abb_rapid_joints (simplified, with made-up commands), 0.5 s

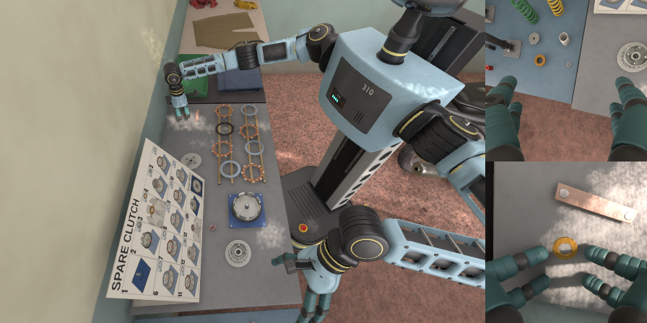R joints 56 45 -49 44 -117 84 86, 551 -477 699, 0 1 -100, 7 100 1, 35, tips 19 -25 110, 19 26 110, -19 25 110, -19 -26 110. L joints 106 77 -104 117 -109 74 -62, 511 351 891, 45 11 -89, -21 -95 -23, 112, tips 19 66 131, 19 -66 131, -19 -66 131, -19 66 131. Torso joints 578. Base. Camera 653 348 1450, -27 -52 -81, -91 42 4
T_ROB_R: MoveAbsJ [56.3,44.8,-48.9,44.3,-116.9,84.0,86.2], v10, fine, tool0;
T_ROB_R: g_MoveTo 34.5;
T_ROB_R: Set_thumb [18.5,-25.2,109.9];
T_ROB_R: Set_index [18.6,25.5,109.9];
T_ROB_R: Set_middle [-18.6,25.3,109.9];
T_ROB_R: Set_ring [-18.6,-25.6,109.8];
T_ROB_L: MoveAbsJ [106.0,77.1,-103.6,117.0,-108.8,74.1,-62.3], v10, fine, tool0;
T_ROB_L: g_MoveTo 111.7;
T_ROB_L: Set_thumb [18.6,66.1,131.1];
T_ROB_L: Set_index [18.6,-66.1,131.0];
T_ROB_L: Set_middle [-18.6,-66.1,131.0];
T_ROB_L: Set_ring [-18.6,66.1,131.0];
Set_torso [578.3];
Set_base [0.0,0.0,0.0];

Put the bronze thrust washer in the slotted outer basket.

T_ROB_R: MoveAbsJ [56.4,44.1,-49.2,43.0,-117.2,83.1,85.6], v20, fine, tool0;
T_ROB_R: g_MoveTo 26.8;
T_ROB_R: Set_thumb [18.5,-21.0,108.6];
T_ROB_R: Set_index [18.6,21.4,108.7];
T_ROB_R: Set_middle [-18.6,21.3,108.7];
T_ROB_R: Set_ring [-18.6,-21.3,108.6];
T_ROB_L: MoveAbsJ [106.0,76.9,-103.6,116.8,-108.8,74.1,-62.4], v10, fine, tool0;
T_ROB_L: Set_ring [-18.6,66.2,131.0];
Set_base [0.1,0.1,0.0];
